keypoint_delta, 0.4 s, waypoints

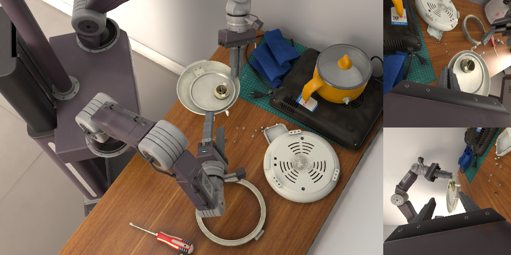R -27 1236 621, 6 15 99, 36 92 -17, 70. L 43 1275 821, -5 81 -58, -85 -34 -40, 4. Camera 2165, -7 89 44, 100 8 0

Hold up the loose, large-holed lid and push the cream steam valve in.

R494546505538468491492482510 L500500500503502503495499499
